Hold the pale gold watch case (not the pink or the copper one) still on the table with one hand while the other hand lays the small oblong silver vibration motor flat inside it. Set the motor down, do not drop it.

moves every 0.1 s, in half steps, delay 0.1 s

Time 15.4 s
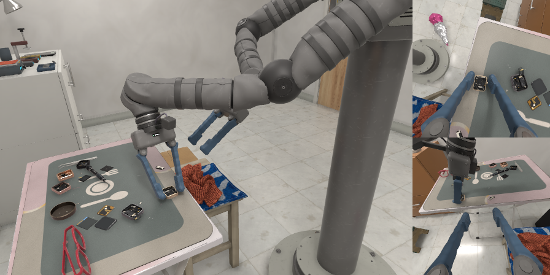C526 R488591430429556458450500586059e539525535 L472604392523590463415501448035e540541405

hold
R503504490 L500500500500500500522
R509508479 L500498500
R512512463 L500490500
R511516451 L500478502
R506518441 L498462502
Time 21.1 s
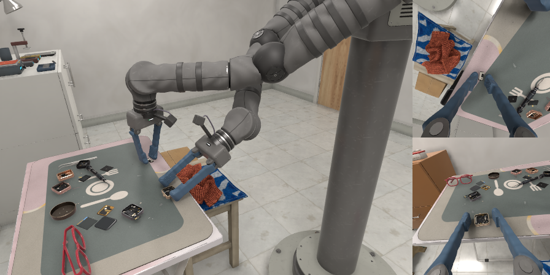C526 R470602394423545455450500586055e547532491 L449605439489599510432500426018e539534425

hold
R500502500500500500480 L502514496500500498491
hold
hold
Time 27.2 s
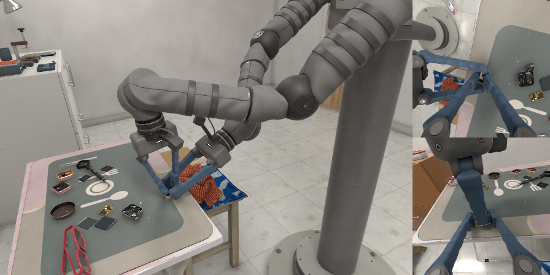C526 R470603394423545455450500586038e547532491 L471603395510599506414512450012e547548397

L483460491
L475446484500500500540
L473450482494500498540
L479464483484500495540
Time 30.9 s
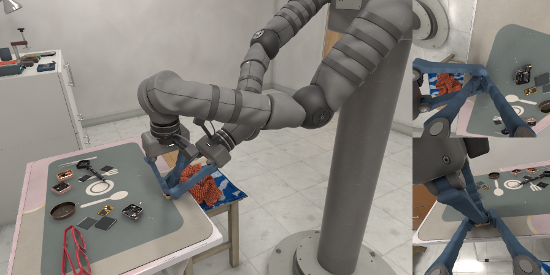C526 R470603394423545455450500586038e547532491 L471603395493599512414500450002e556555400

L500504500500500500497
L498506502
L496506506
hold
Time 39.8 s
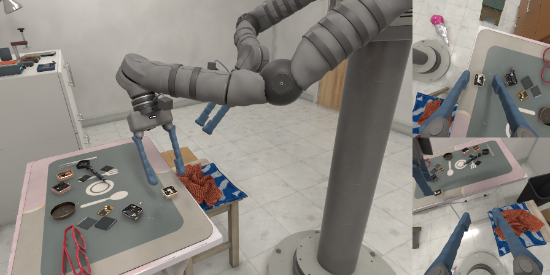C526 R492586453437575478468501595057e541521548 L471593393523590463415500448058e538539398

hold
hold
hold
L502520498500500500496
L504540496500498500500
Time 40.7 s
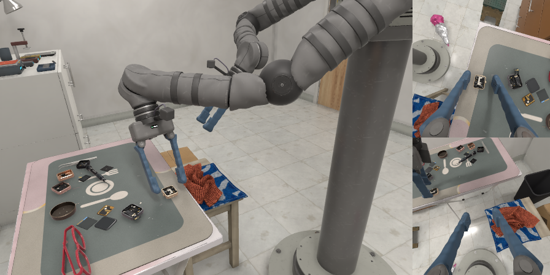C526 R493586456439576480470500595057e541520550 L472600392524590463415500447054e538540400

L500520500
hold
L500504500
hold
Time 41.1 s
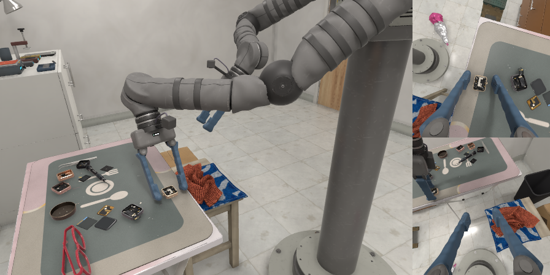C526 R493586456439576480470500595057e541520550 L472604392523590463415500447054e539540402

hold
L500502500500500500476
hold
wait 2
L500500500
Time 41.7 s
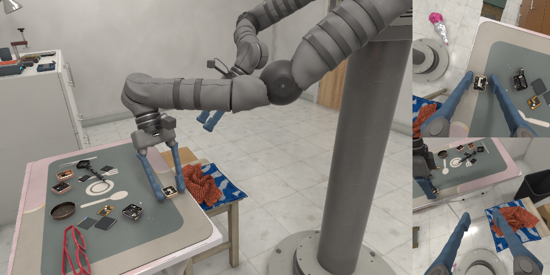C526 R493586456439576480470500595057e541520550 L472604392523590463415500447041e539540402

hold
L500494500
L500484498500500500493
L500482498500500500504
L500486498
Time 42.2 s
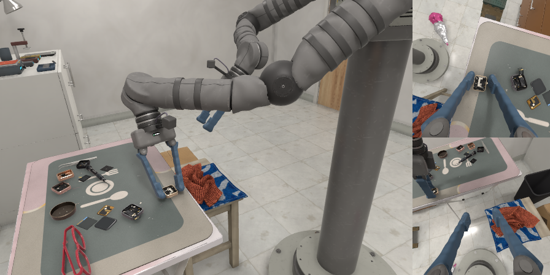C526 R493586456439576480470500595057e541520550 L472604392523590463415500447035e539541402

hold
hold
hold
hold
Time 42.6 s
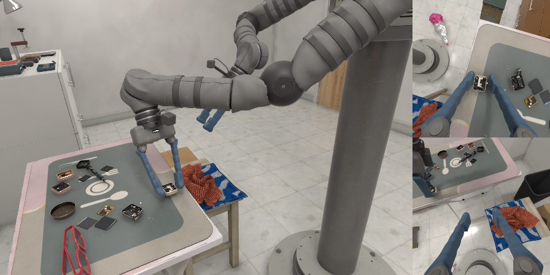C526 R493586456439576480470500595057e541520550 L472602392523590463415500447035e539541401

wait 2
L500492498
L498484494502504500500
L495474482506520500500
L490472471512540501500
L489476461514554501500e533530444
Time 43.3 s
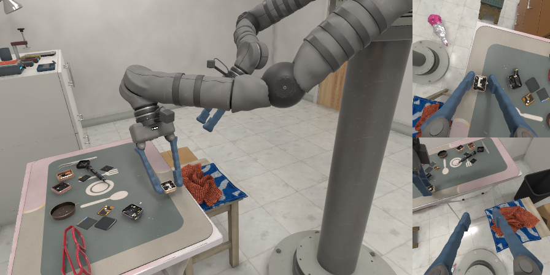C526 R493586456439576480470500595057e541520550 L471599390521591463412501452035e539541399

L487480455514562501500e536530442
L487488451512564501500e537528444
L485490451510564503500e539528447
L485494449508564503500
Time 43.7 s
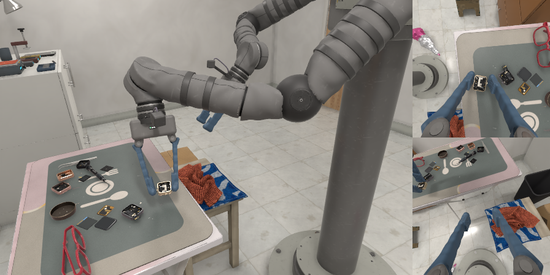C526 R493586456439576480470500595057e541520550 L469596383507594466401502485035e545546390

L485496449506566506500
L485500449502566506500
L485502449500566506500
L485504449496564506500e543520455
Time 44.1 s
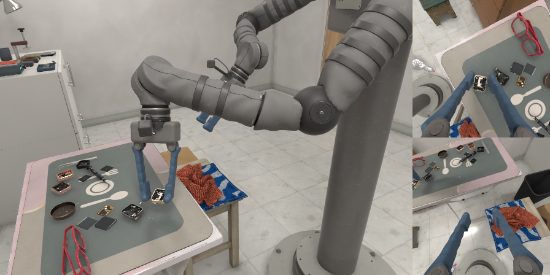C526 R493586456439576480470500595057e541520550 L467595375492595469403500523035e551550383

L485506449494564506500e545518453
L485510451493564508500
L485512451493564508500
L485516453491564509500e551524481
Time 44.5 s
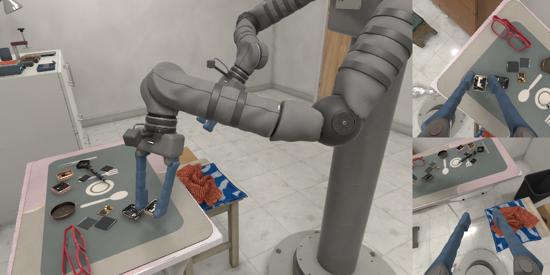C526 R493586456439576480470500595057e541520550 L464597366478593472418498557035e558553375

L487518453489560509500e548526503
L490524463489546509500e537526522
L492528468492528506500e525520522
L495526478
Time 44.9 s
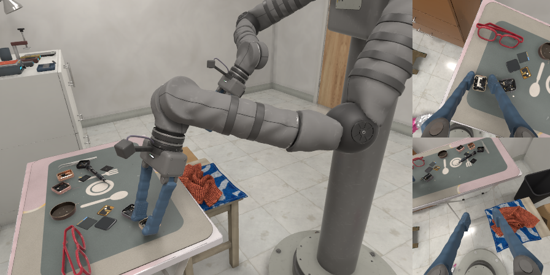C526 R493586456439576480470500595057e541520550 L462600359466591476440499580035e566557374

L497522488498504500500
L500516496498502500500
L500512498
L500510500
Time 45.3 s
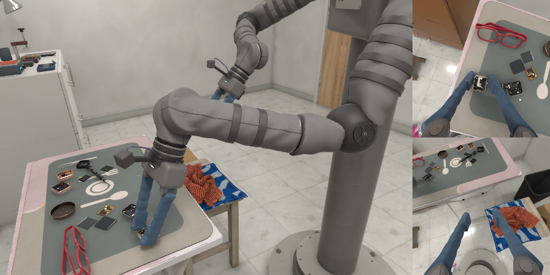C526 R493586456439576480470500595057e541520550 L461603357464590476443499582035e567558376

L500506500
hold
L500502500
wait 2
L500502500500500500522
hold
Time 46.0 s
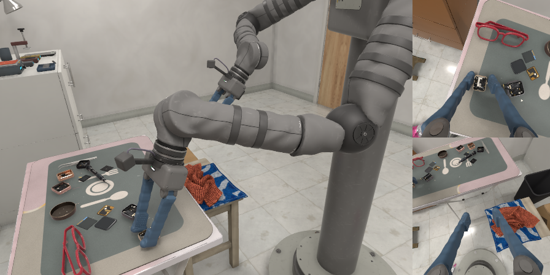C526 R493586456439576480470500595057e541520550 L462604357464590475443500582035e567559376

hold
hold
hold
L502504498
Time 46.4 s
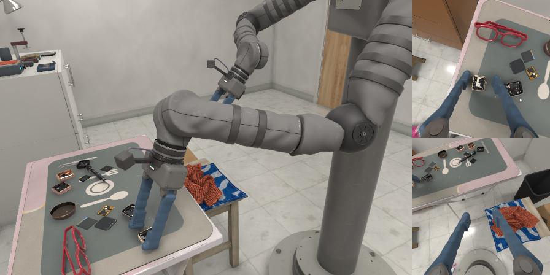C526 R493586456439576480470500595057e541520550 L461604357464590475443500582056e567559377

L502502498
L502492500
L504480500
L506462504504500502500
L510448505506502502500e506502496
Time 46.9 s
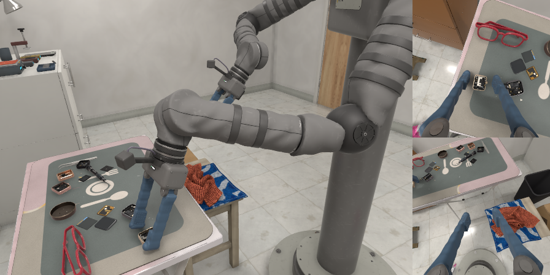C526 R493586456439576480470500595057e541520550 L462603357464590475443500582057e567559376

L525430510510502503500e514506497
L541416515514504505500e522508493
L556408523516504505500e528512496
L562410522516504505500e529510488
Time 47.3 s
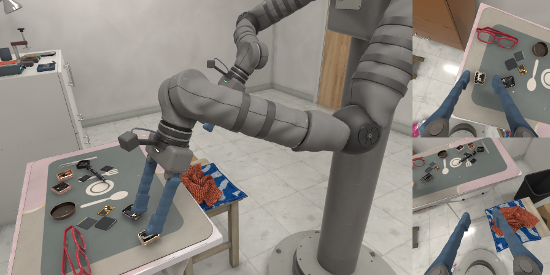C526 R493586456439576480470500595057e541520550 L465593359462590480444495583057e570559375

L551428521514502503500
L537452516510502501500
L521474509
hold
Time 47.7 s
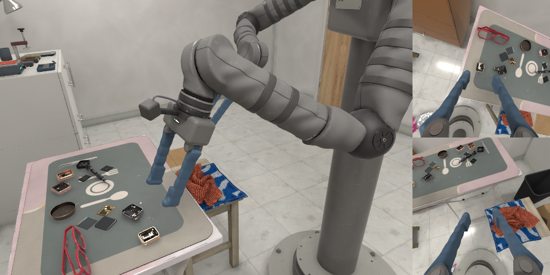C526 R493586456439576480470500595057e541520550 L474580362459590488446486583057e574561373

hold
hold
hold
hold
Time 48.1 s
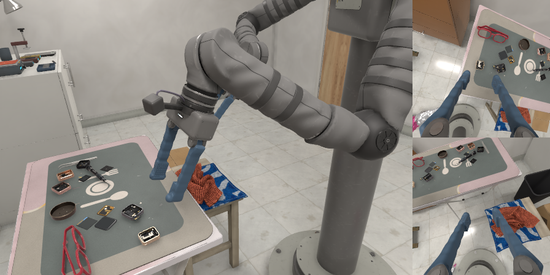C526 R493586456439576480470500595057e541520550 L475579362459591489446486583057e575561372

hold
hold
hold
hold
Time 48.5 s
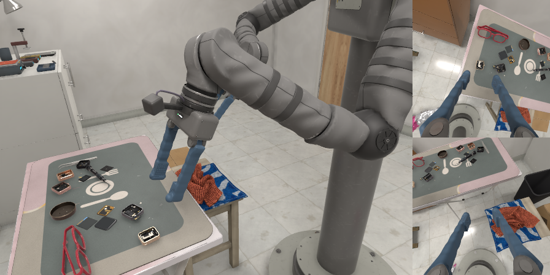C526 R493586456439576480470500595057e541520550 L475579363459591489446486583057e574561372

hold
hold
hold
hold
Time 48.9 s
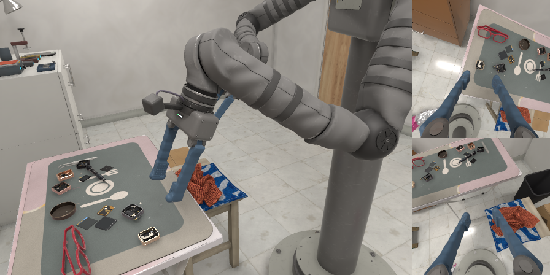C526 R493586456439576480470500595057e541520550 L475579362459591489446486583057e574561372

done
